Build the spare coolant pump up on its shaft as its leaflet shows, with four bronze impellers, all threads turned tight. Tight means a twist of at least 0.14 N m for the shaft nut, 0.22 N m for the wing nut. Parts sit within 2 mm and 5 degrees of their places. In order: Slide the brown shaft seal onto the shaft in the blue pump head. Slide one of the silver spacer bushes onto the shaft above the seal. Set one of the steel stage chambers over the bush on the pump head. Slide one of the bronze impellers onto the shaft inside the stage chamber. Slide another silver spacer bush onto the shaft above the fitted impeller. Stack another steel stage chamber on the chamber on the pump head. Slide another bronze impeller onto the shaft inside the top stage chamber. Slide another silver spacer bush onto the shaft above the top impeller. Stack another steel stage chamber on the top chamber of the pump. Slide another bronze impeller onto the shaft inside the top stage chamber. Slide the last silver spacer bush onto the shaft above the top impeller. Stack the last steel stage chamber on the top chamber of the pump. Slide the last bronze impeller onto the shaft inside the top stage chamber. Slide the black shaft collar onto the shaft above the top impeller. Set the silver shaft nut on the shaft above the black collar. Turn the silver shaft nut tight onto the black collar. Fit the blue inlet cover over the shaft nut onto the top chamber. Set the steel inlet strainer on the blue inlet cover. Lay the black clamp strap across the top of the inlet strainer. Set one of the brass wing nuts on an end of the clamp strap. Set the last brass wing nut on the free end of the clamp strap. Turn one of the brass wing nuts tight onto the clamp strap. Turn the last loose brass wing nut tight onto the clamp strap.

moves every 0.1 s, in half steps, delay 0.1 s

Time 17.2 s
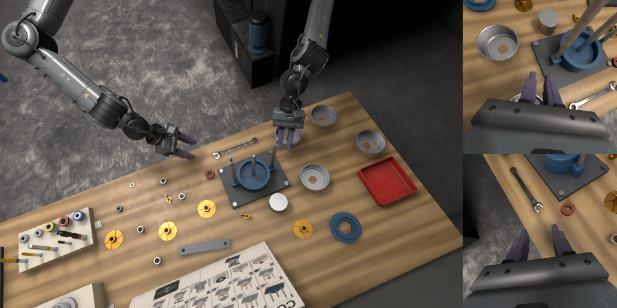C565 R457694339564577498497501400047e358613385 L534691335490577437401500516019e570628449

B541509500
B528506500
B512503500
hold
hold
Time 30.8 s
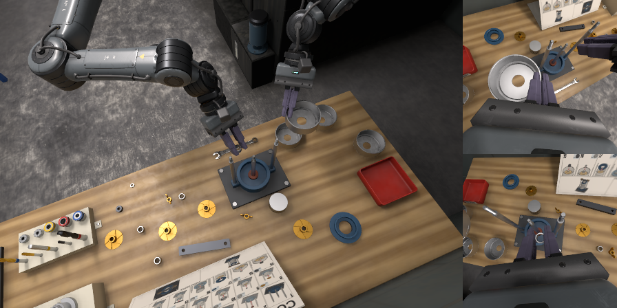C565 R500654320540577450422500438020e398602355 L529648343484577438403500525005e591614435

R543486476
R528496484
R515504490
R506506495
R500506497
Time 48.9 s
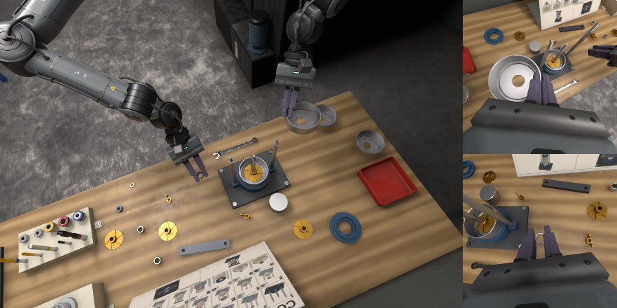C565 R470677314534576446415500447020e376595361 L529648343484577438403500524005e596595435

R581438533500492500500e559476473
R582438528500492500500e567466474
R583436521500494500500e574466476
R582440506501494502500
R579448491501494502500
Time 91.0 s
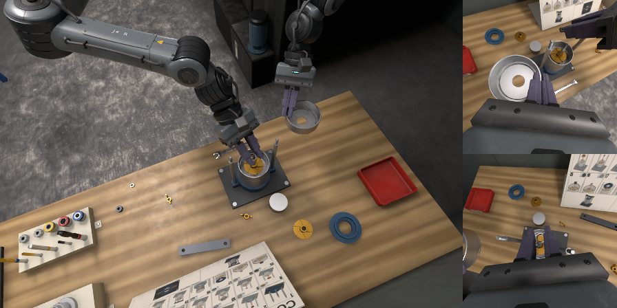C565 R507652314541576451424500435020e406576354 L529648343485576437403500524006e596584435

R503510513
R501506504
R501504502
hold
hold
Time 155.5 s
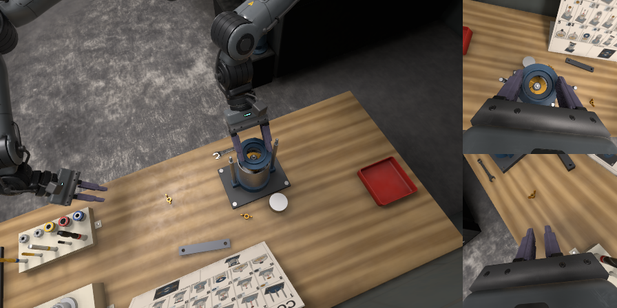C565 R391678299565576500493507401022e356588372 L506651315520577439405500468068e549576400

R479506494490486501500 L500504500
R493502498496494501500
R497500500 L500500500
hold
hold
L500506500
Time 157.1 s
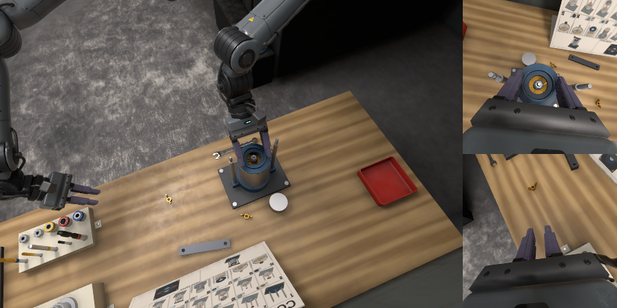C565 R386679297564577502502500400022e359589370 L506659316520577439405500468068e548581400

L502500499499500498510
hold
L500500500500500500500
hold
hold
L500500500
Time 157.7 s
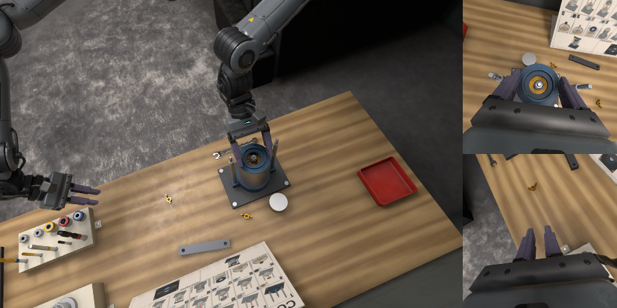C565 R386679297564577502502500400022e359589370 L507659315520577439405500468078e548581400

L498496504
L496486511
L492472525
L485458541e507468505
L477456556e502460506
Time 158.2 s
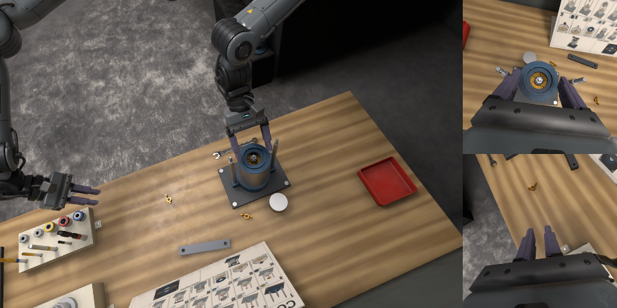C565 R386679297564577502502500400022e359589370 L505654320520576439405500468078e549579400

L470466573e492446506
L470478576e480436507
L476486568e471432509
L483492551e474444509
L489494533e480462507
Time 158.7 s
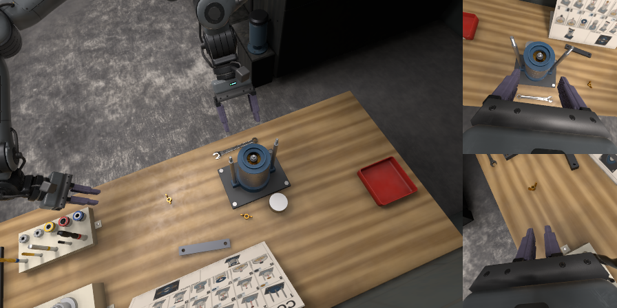C565 R386679297564577502502500400022e359589370 L498647339520576439405500469078e545561403

L494498518e487480503
L498500507
hold
hold
B500499502
B499498509
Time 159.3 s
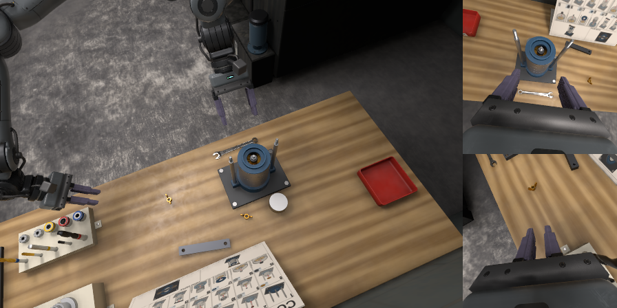C565 R386679297564577502502500400022e359589370 L497646341520577439405500468078e544558403

B497495518
B495492528
B494489537
B494487546
B493485554
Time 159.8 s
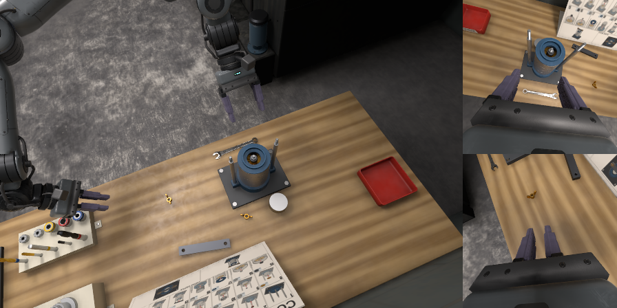C565 R397679292564577507511500401022e364589362 L503646345525577441408500461078e545558410

R502500499 B491482560
B490480566
B490479571
B490479575
B490478577
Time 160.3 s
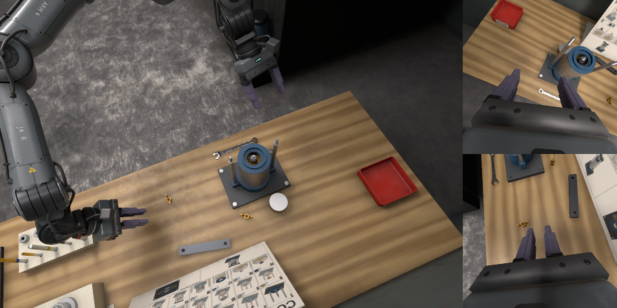C565 R434679280560577524537500407022e386589337 L522646360540577450422500438078e545558437

B490477579
B490477579
B489477578
B489478576
B490479573
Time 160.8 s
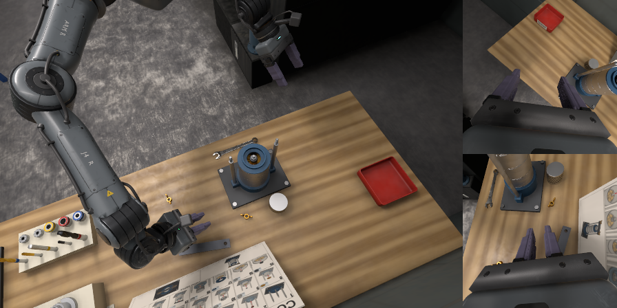C565 R474679279551577539561500420022e409589322 L538646379552577462441500419078e539558457

B491480568
B492482562
B492484556
B493486549
B494488541
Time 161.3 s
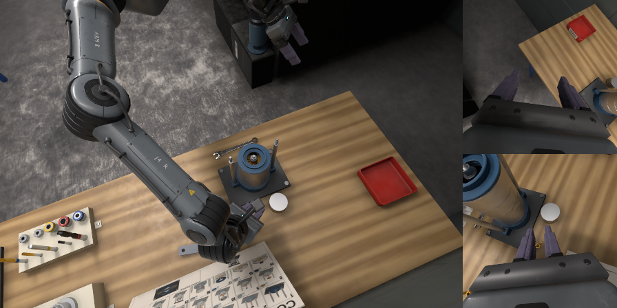C565 R512679289538577551580500440022e440589312 L546646403560577478466500406078e526558479

B495491532
B496493523
B498496514
hold
hold
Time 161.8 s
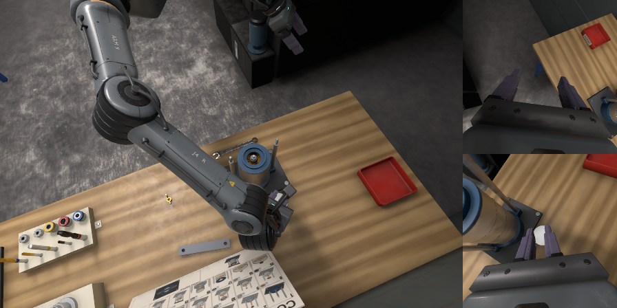C565 R524679294533577555585500448022e449589311 L548646411562577484475500403078e521558484

hold
hold
hold
R500512500500500500540
R500524500500500500540
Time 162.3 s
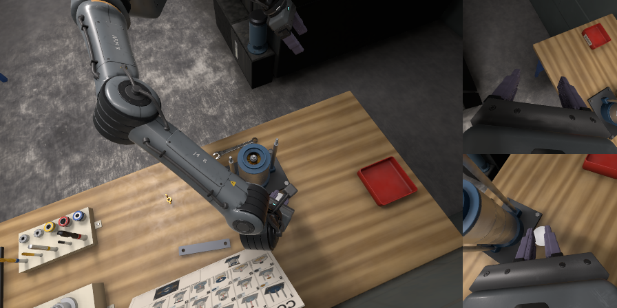C565 R524679294534577555585500447022e449589311 L548646411562577484475500403078e521558484

R498538501500500500540
R499546498500500500540
R499538498500500500540
R500524500500500500540
R499510498500500500526
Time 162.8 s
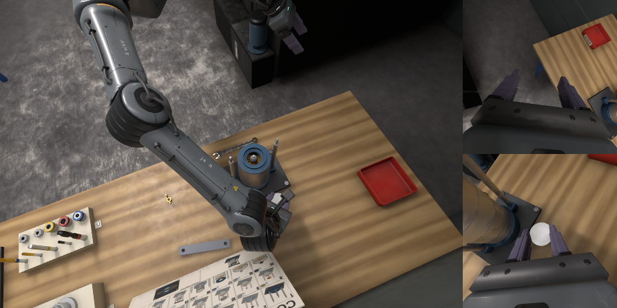C565 R524688294533577555585500448046e451595312 L548646411562577484475500403078e521558484

hold
hold
hold
hold
R505506506
R509514513499500498500
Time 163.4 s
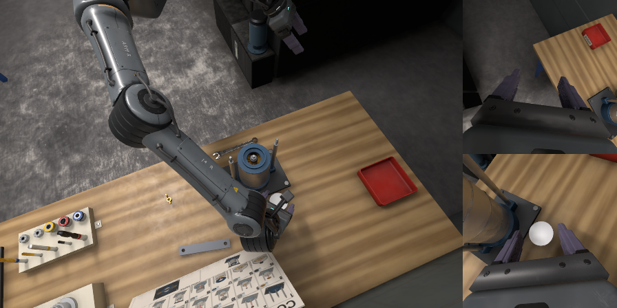C565 R524690294533577555585500448072e452596313 L548646411562577484475500403078e521558484

R510526518
R506538513
R505534506
R501522502
hold
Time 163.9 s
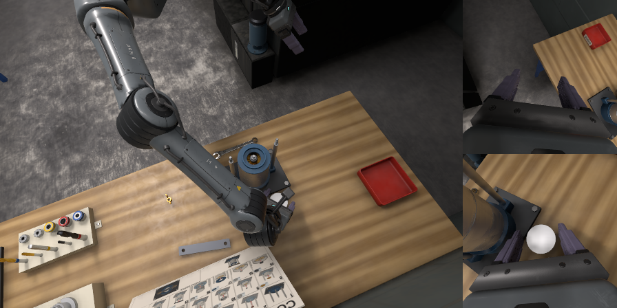C565 R526697298534577555585500448072e454601314 L548646411562577484475500403078e521558484

hold
R500500500
hold
R500500500500500500460
R500500500500500500460
R500500500500500500460
hold
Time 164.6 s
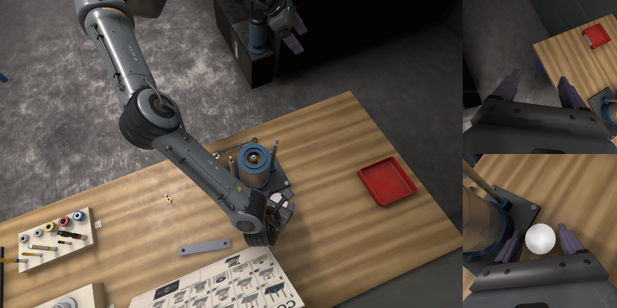C565 R526698297534577555585500448066e454602314 L548646411562577484475500403078e521558484

R500500500500500500460
R500500500500500500490
R500498500500500500490
R500488500500500500490
R500472500500502500500
R500450500500510500500
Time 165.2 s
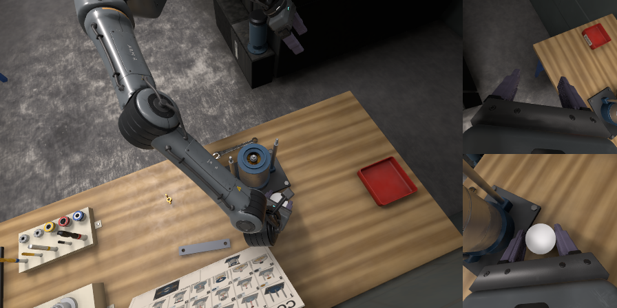C565 R526696298534577554585500448057e452599313 L548646411562577484475500403078e521558484

R499434498501518502500
R500426500501526502500
R500426503500532500500
R498428504500536500500
R497428505502538499500
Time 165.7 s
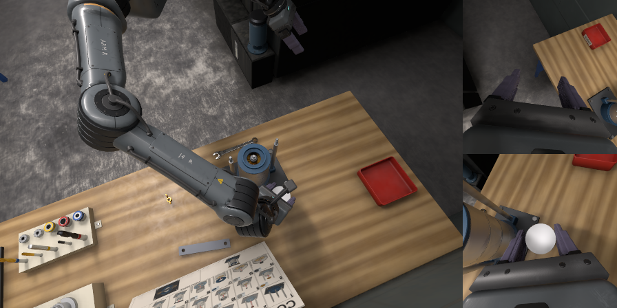C565 R526680298544577547573500432057e438589308 L548646411562577484475500403078e521558484

R495430507502538499500
R495432507500536500500
R493434511500536500500
R490438513500536500500
R484446519500536500500
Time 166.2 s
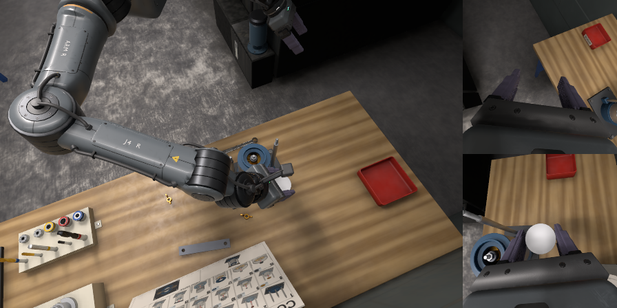C565 R524659300558577526541500409057e412587306 L548646411562577484475500403078e521558484

R480452525502536499500
R475462532502536499500
R469472537500536500500
R463482542501536502500
R461488547500534500500
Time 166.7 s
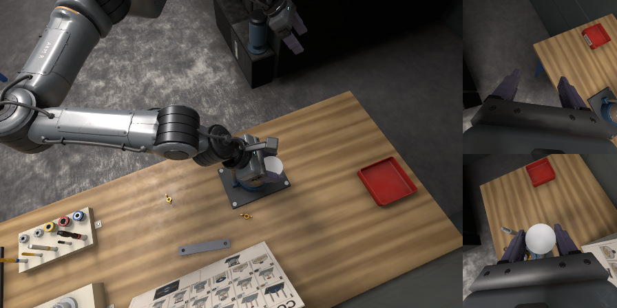C565 R517648308564577504507500400057e397590309 L548646411562577484475500403078e521558484

R465496543500528500500e469514510
R472500535500522500500e480510507
R483504523500514500500e487504503
R489508512501508502500e493506501
R494508505e501504502
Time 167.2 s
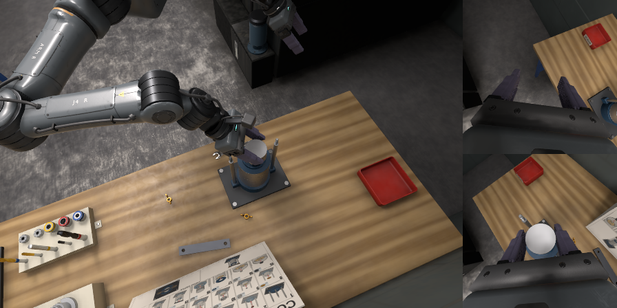C565 R509647317564576490486499401057e392592311 L548646411562577484475500403078e521558484

R498506501
hold
hold
hold
R500510500
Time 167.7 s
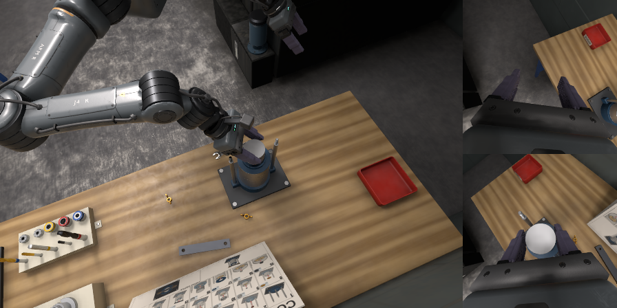C565 R508649318563577490485500401057e391593311 L548646411562577484475500403078e521558484

R500518500
R500518500
R500516500
R500514500
R499512498
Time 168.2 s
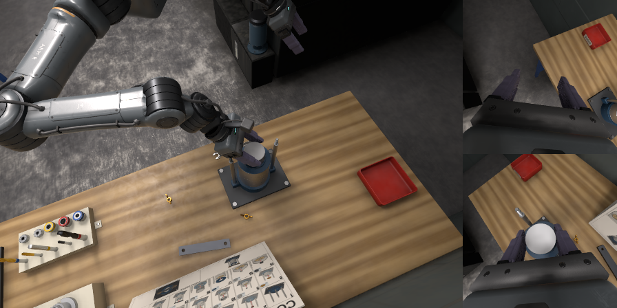C565 R508654318563577490485500401057e391592311 L548646411562577484475500403078e521558484

R500508500
R500502500
hold
hold
R500500500500500500511
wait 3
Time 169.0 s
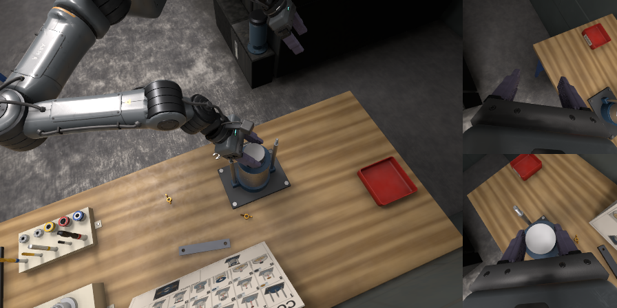C565 R508654318563577490485500401057e391592311 L548646411562577484475500403078e521558484

hold
hold
R496496501
R488486502
R479474503
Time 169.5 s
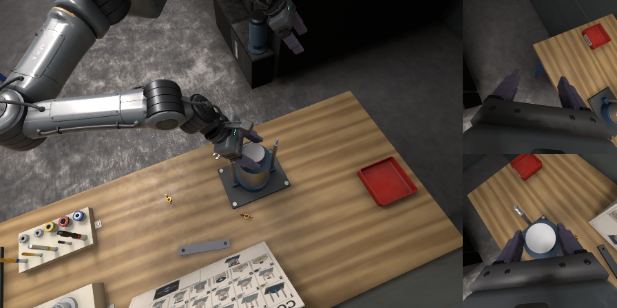C565 R507653318563577490484500401068e390593312 L548646411562577484475500403078e521558484

R470464502
R465470493500496500500
R467490483500490500500
R458516475500486500500e451522529
R441540471500486500500
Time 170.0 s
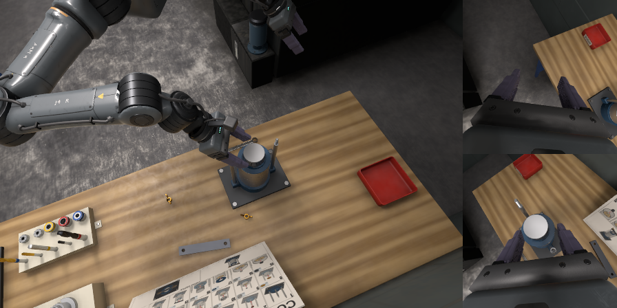C565 R499648316564577493490500401068e382595315 L548646411562577484475500403078e521558484

R430554468500486500500
R427562457500486500500
R434564444500486500500e458510534
R446564433500488500500e482506516
R455562426500492500500e498500501
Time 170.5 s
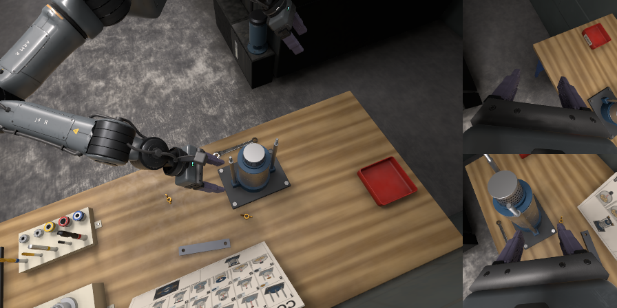C565 R481664303564577502503500400068e367599326 L548646411562577484475500403078e521558484

R461560420500494500500e512498490
R464562418500494500500e524498479
R467562415500494500500e533498474
R468558417500494500500e541498471
R471556420498494501500e550498466
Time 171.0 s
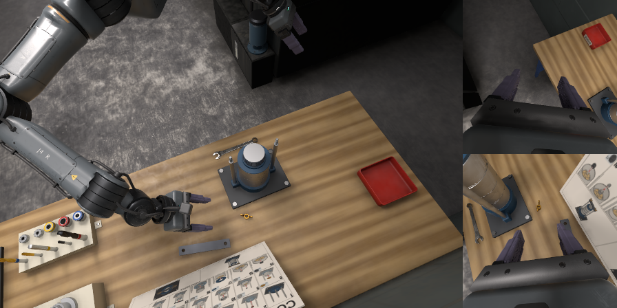C565 R470683278564576507510501401068e374598320 L548646411562577484475500403078e521558484

R473552426498496501500e549502471
R478544437500496500500
R485532455
R491520471
R494510484498500501500
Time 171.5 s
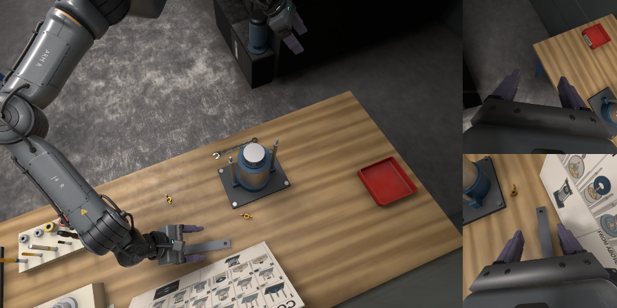C565 R465693263564576510514501401068e386598314 L548646411562577484475500403078e521558484

R498504494
hold
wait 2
R500500500500500500472
hold
hold
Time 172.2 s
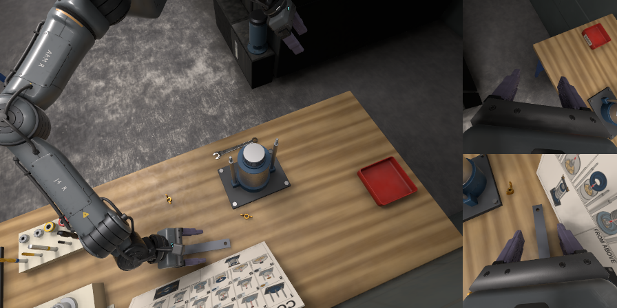C565 R465694263563577509514500401068e387598314 L548646411562577484475500403078e521558484

hold
hold
hold
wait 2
R501504502
R507512502
